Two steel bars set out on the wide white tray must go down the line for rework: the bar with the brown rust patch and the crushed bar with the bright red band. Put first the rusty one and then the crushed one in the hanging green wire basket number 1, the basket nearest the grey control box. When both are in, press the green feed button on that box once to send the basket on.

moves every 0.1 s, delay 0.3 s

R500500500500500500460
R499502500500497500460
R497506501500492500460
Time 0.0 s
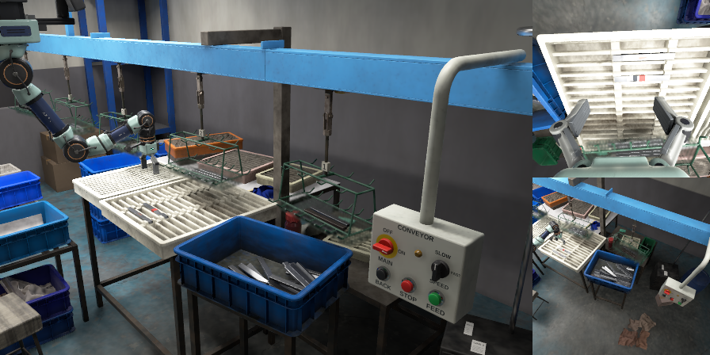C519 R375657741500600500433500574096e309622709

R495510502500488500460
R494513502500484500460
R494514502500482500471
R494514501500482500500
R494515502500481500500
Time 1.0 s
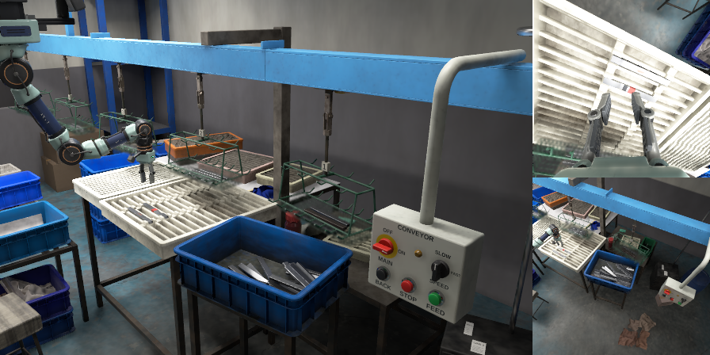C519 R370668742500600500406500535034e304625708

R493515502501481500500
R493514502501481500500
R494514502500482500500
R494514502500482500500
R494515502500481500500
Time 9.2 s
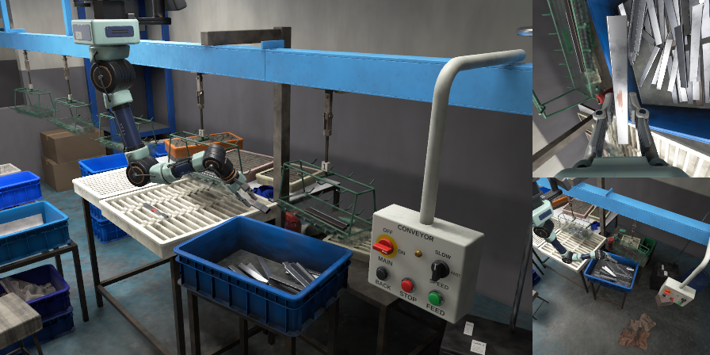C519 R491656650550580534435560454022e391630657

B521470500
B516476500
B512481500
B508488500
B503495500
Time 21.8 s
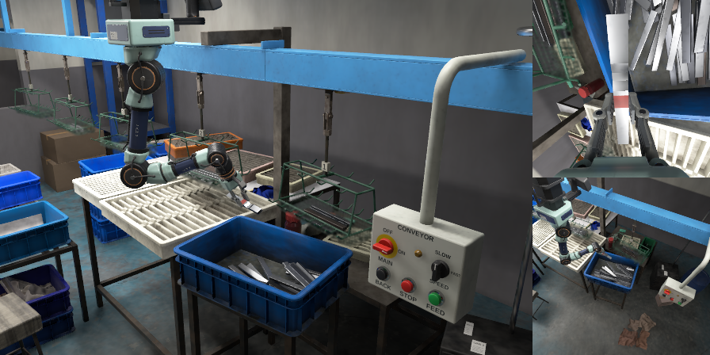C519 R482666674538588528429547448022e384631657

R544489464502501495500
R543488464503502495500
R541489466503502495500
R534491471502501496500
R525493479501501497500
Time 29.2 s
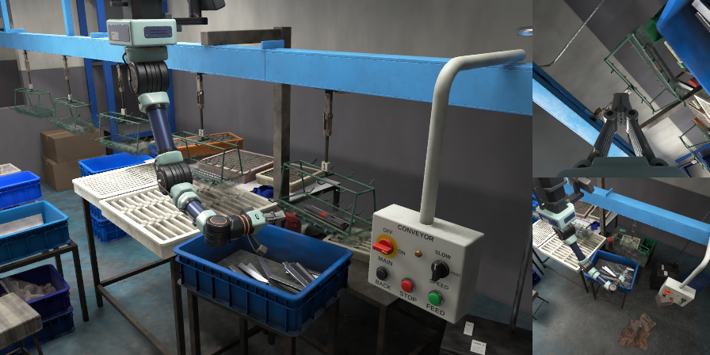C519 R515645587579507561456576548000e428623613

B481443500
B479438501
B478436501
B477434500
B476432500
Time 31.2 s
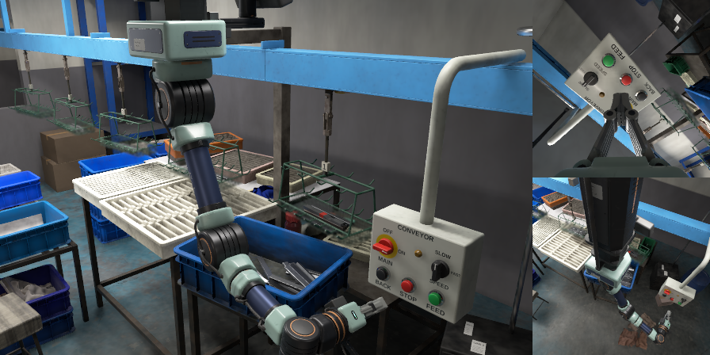C519 R566645466579507561456576547000e479622493

hold
hold
hold
hold
hold
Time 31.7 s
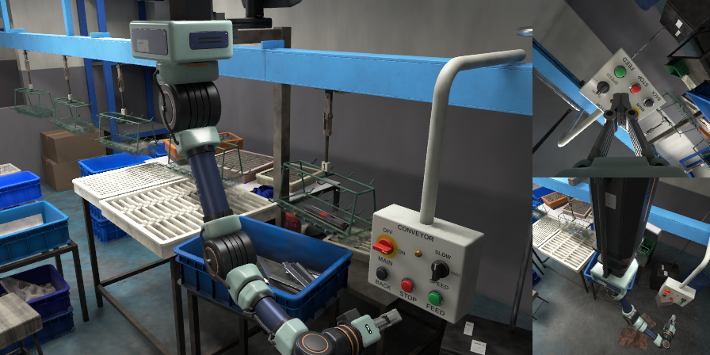C519 R570645457579507561456576547000e483622484

R510502506
R522503513
R533504519
R537505521
R539506524
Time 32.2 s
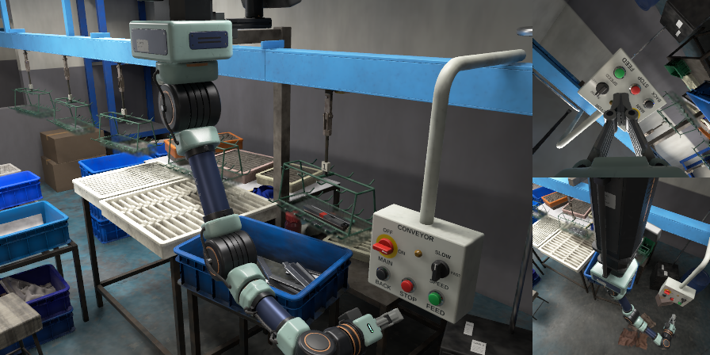C519 R572645459579507561456576547000e483622484

R537505523
R530503519
R522502516
R516501513
R512500510
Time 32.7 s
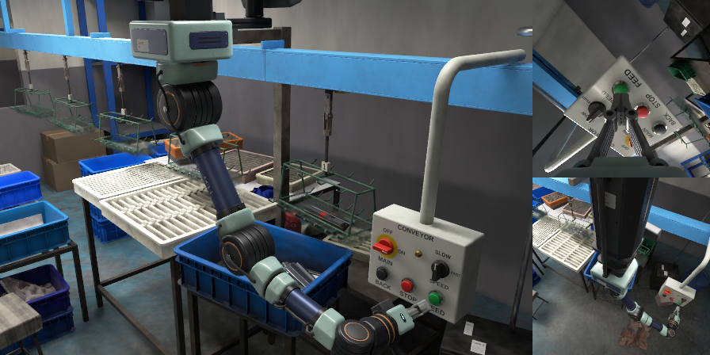C519 R592648471578507562456576547000e493619485

R507500506
hold
R505500504
hold
hold
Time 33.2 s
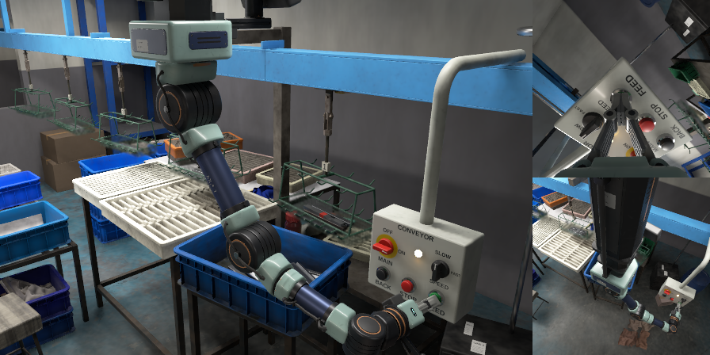C519 R597648475579507561456576547000e497618487

hold
hold
hold
hold
R497500497
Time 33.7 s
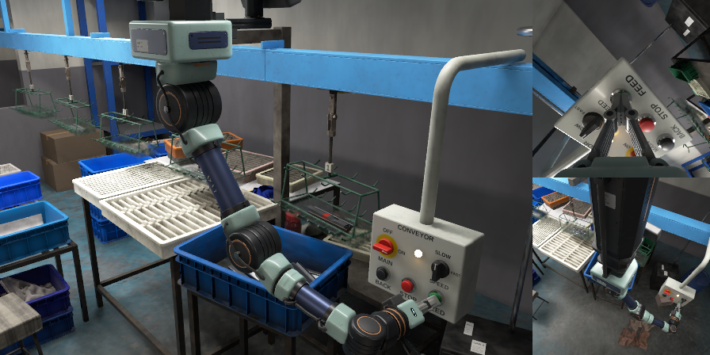C519 R597648475579507562456576548000e497618487

R488500490500500500540
R477500480500500500540
R472500475500500500540
R469500473500500500540
R470500473500500500540
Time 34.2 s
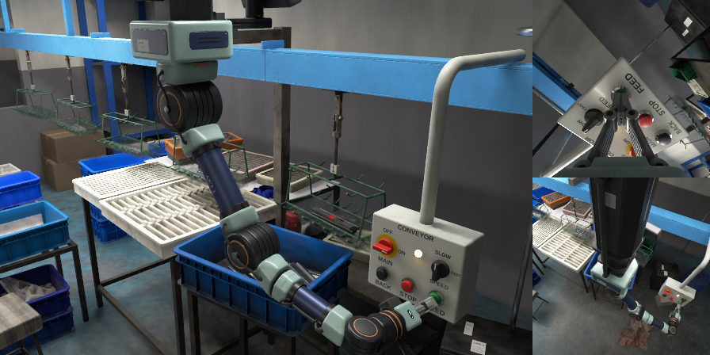C519 R594648473578507562456576547000e496619486

R475500478500500500540
R481499483500500500540
R489500491500500500539
R497500497
hold
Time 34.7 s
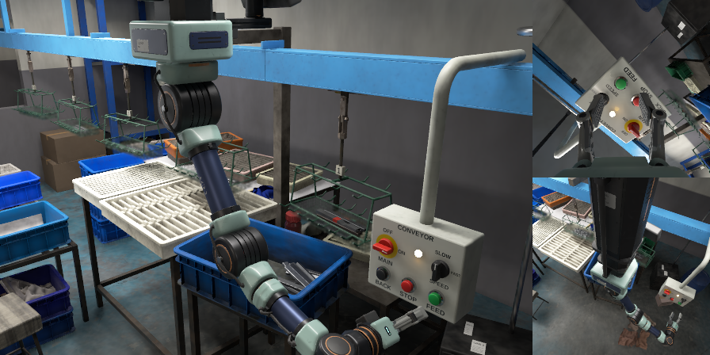C519 R579648459579507561456576548065e489619481

hold
hold
hold
hold
hold
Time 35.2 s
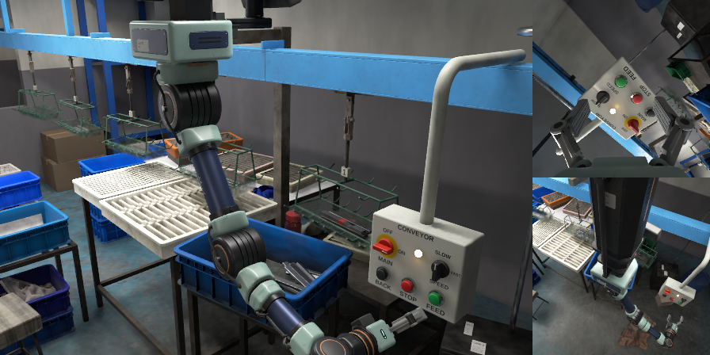C519 R577648458579507561456576547096e488619480

hold
hold
hold
hold
hold
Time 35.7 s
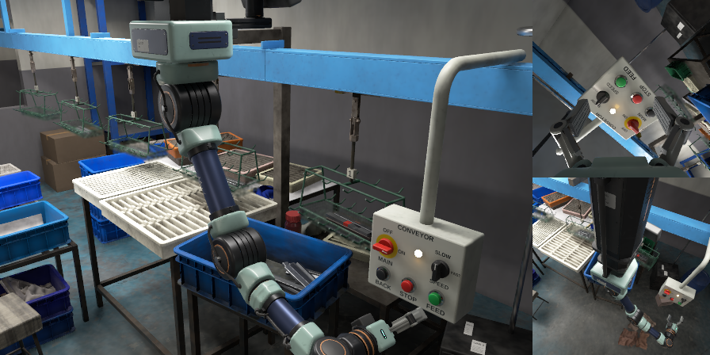C519 R577648458579507561456576547096e488619480

hold
hold
hold
hold
hold
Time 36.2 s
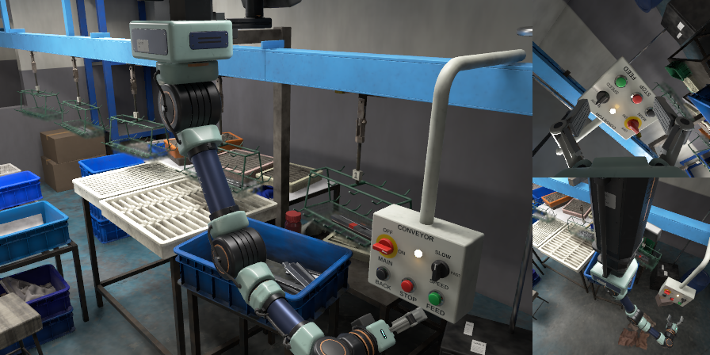C519 R577648458579507561456576547096e488619480

hold
hold
hold
hold
hold
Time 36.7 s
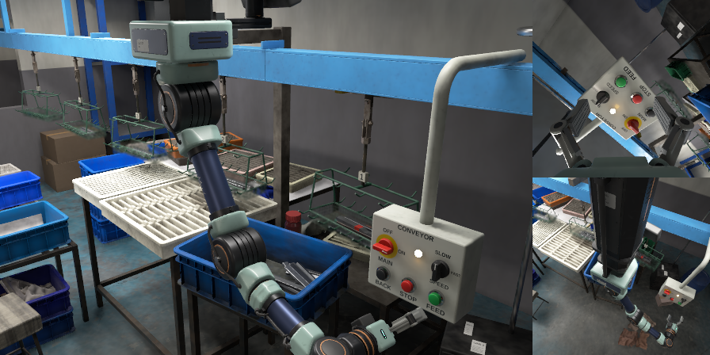C519 R577648458579507561456576547096e488619480

hold
hold
hold
hold
hold
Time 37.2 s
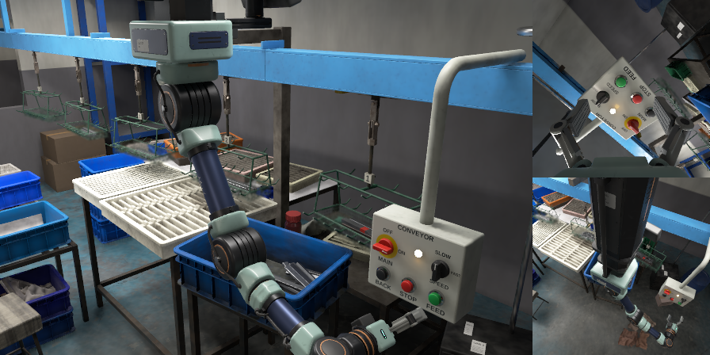C519 R577648458579507561456576547096e488619480

hold
hold
hold
hold
hold
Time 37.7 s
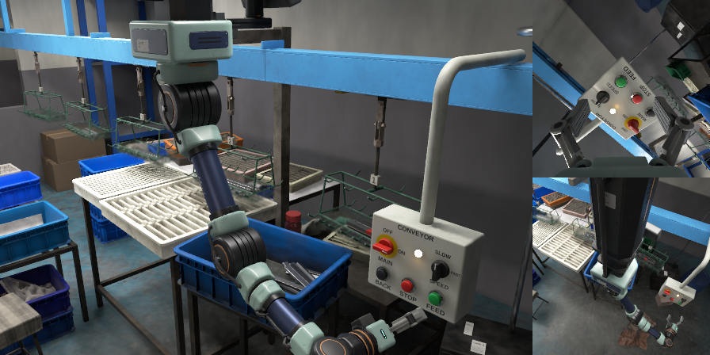C519 R577648458579507561456576547096e488619480

hold
hold
hold
hold
hold
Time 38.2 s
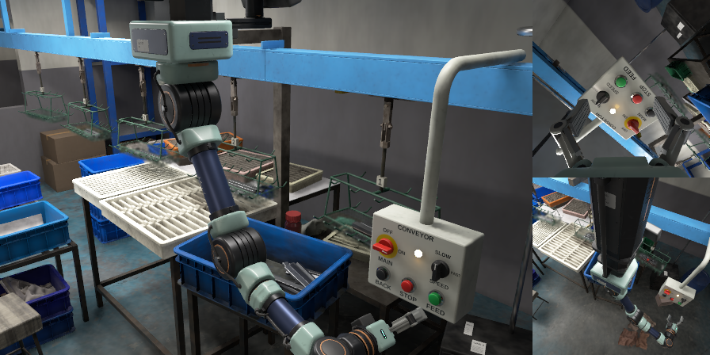C519 R577648458579507561456576547096e488619480

hold
hold
hold
hold
hold
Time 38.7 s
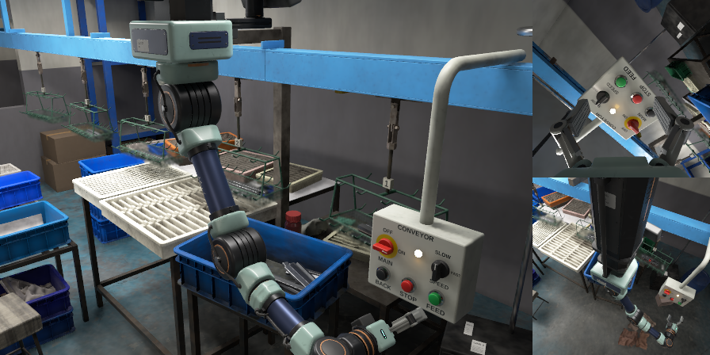C519 R577648458579507561456576547096e488619480

hold
hold
hold
hold
hold
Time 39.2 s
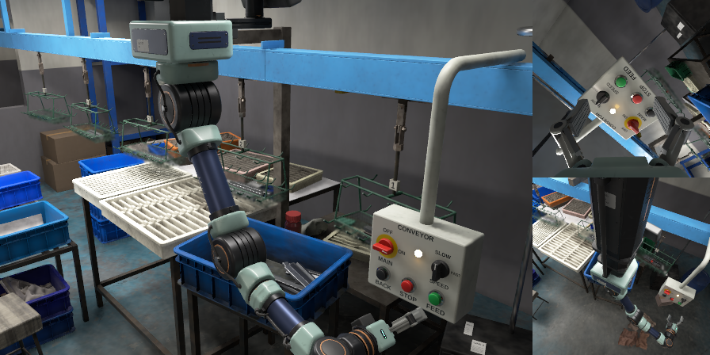C519 R577648458579507561456576547096e488619480

hold
hold
hold
hold
hold
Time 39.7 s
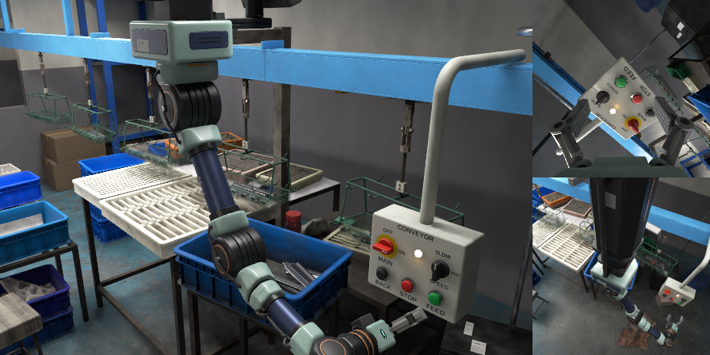C519 R577648458579507561456576547096e488619480

hold
hold
hold
hold
hold
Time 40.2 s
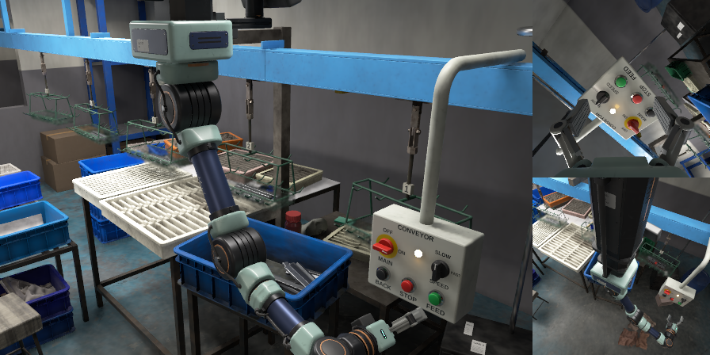C519 R577648458579507561456576547096e488619480

hold
hold
hold
hold
hold
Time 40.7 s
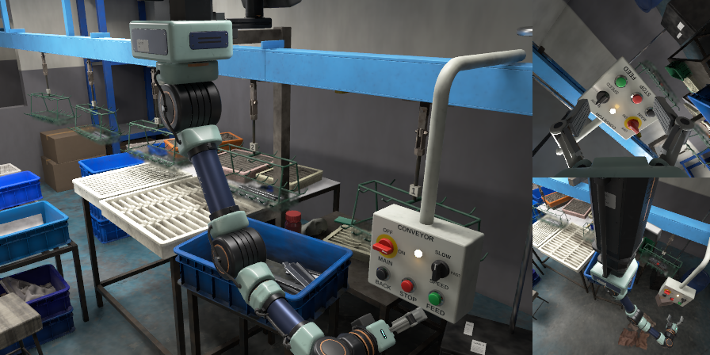C519 R577648458579507561456576547096e488619480

hold
hold
hold
hold
hold
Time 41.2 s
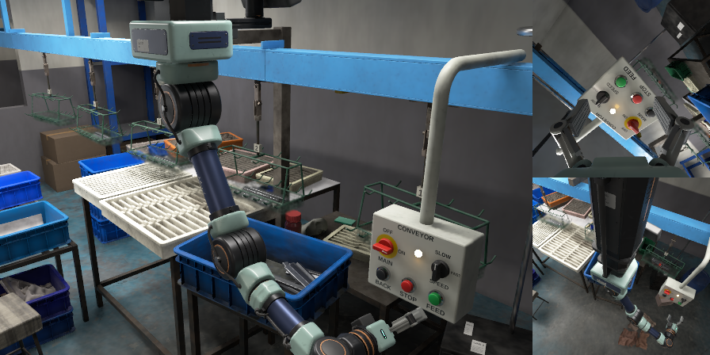C519 R577648458579507561456576547096e488619480

hold
hold
hold
hold
hold
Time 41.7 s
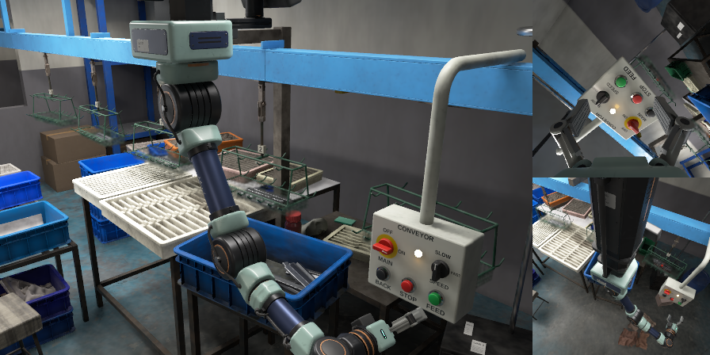C519 R577648458579507561456576547096e488619480

hold
hold
hold
hold
hold
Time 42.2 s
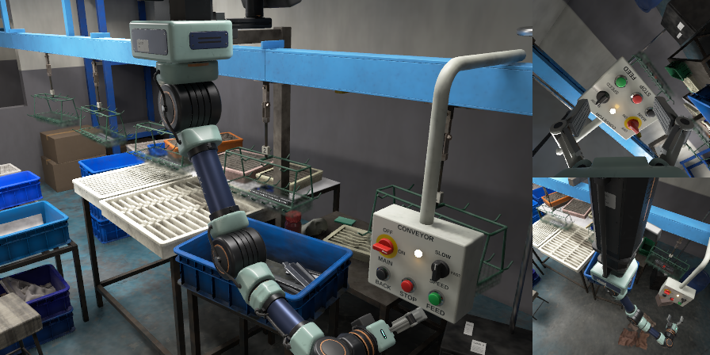C519 R577648458579507561456576547096e488619480

hold
hold
hold
hold
hold
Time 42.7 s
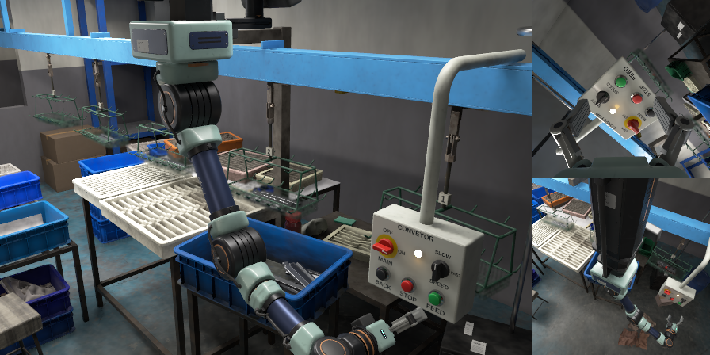C519 R577648458579507561456576547096e488619480

hold
hold
hold
hold
hold
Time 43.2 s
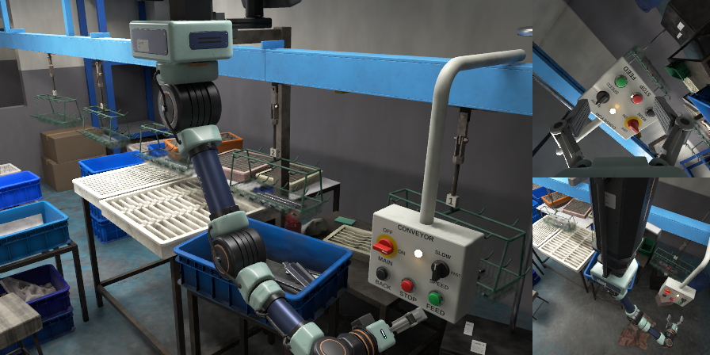C519 R577648458579507561456576547096e488619480

hold
hold
hold
hold
hold
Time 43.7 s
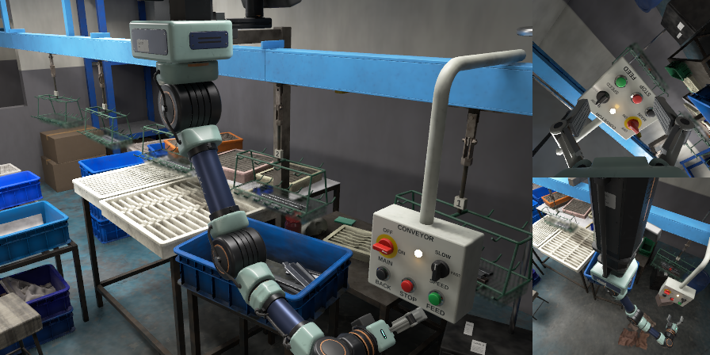C519 R577648458579507561456576547096e488619480

hold
hold
hold
hold
hold
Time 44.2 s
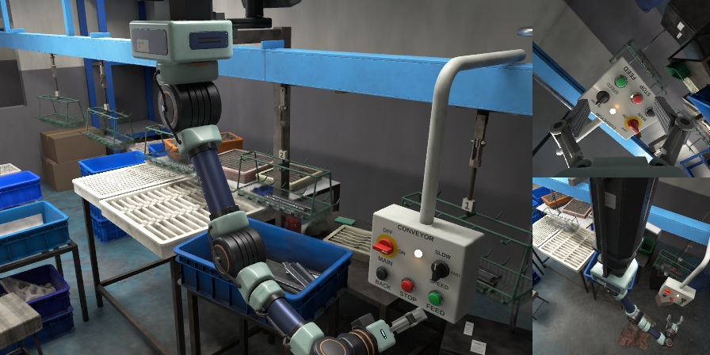C519 R577648458579507561456576547096e488619480

hold
hold
hold
hold
hold
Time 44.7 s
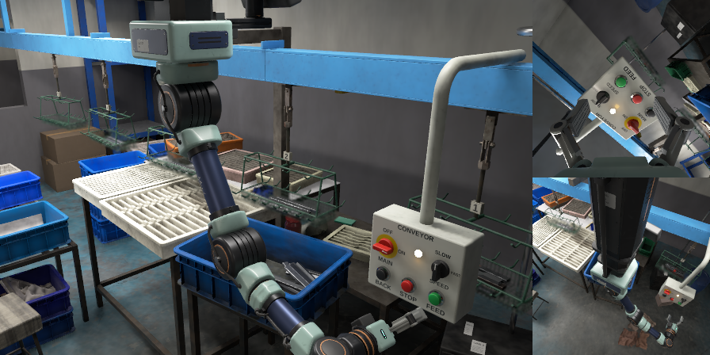C519 R577648458579507561456576547096e488619480

hold
hold
hold
hold
hold
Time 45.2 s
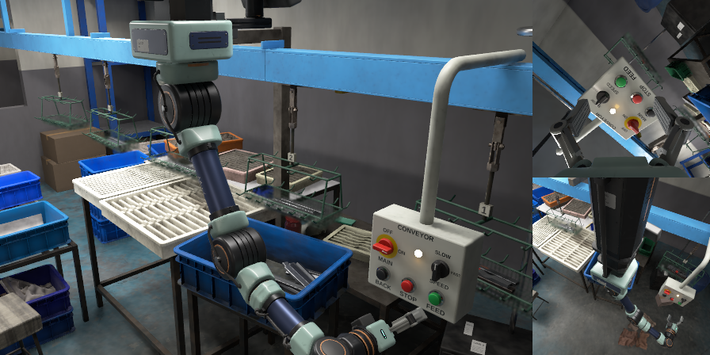C519 R577648458579507561456576547096e488619480

hold
hold
hold
hold
hold
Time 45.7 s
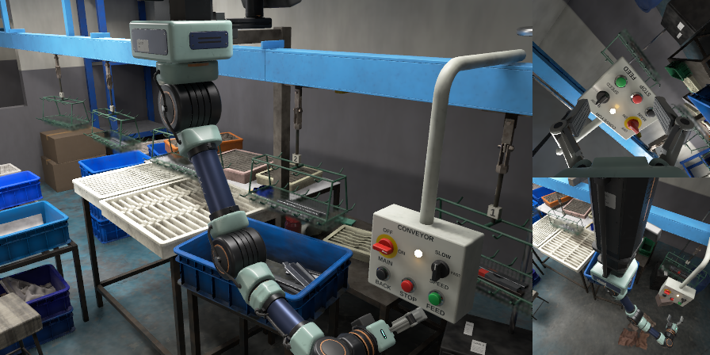C519 R577648458579507561456576547096e488619480

hold
hold
hold
hold
hold
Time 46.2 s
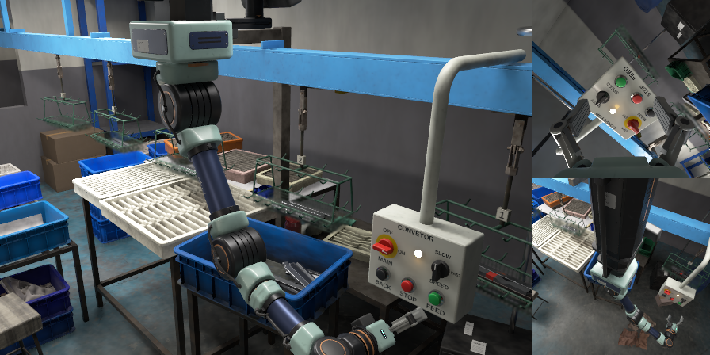C519 R577648458579507561456576547096e488619480

hold
hold
hold
hold
hold
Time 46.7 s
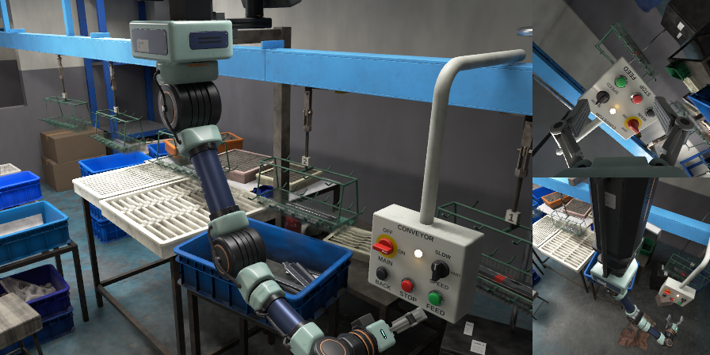C519 R577648458579507561456576547096e488619480

hold
hold
hold
hold
hold
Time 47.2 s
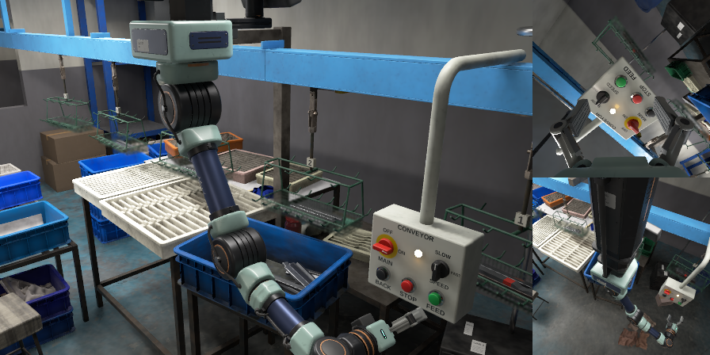C519 R577648458579507561456576547096e488619480

hold
hold
hold
hold
hold
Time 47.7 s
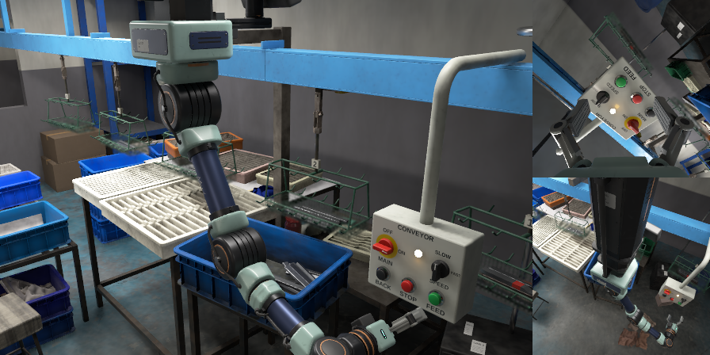C519 R577648458579507561456576547096e488619480

hold
hold
hold
hold
hold
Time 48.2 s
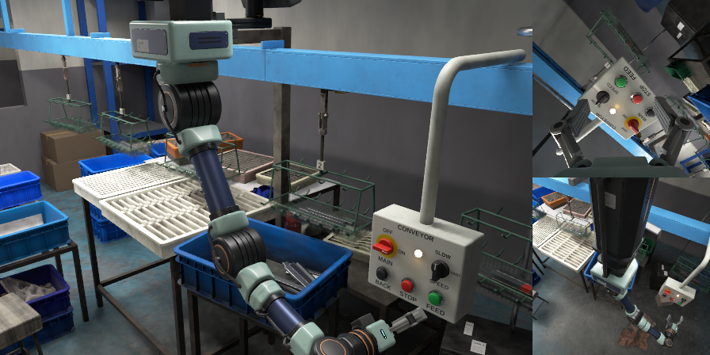C519 R577648458579507561456576547096e488619480

hold
hold
hold
hold
hold
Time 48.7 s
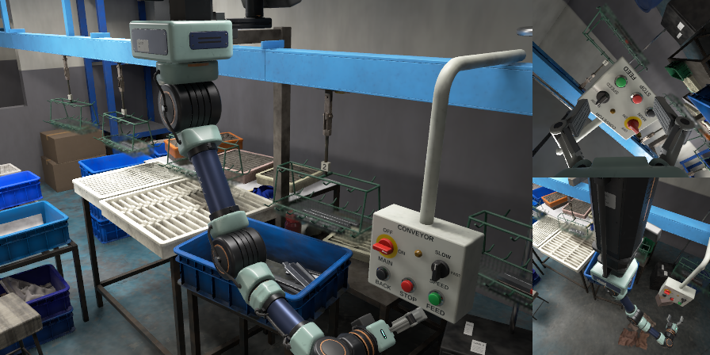C519 R577648458579507561456576547096e488619480

hold
hold
hold
hold
hold
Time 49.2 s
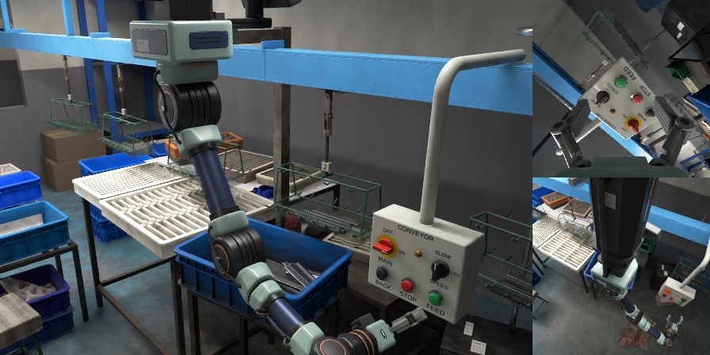C519 R577648458579507561456576547096e488619480

hold
hold
hold
hold
hold
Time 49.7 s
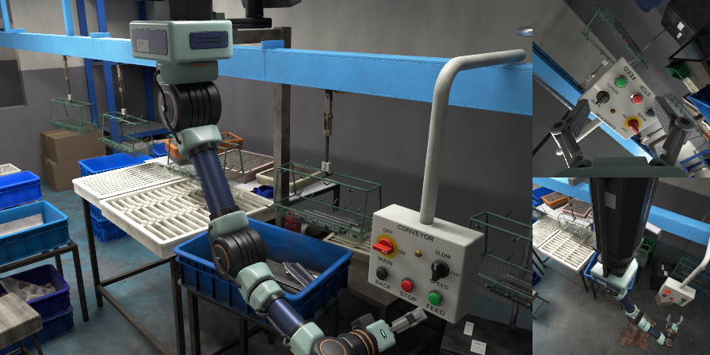C519 R577648458579507561456576547096e488619480

done
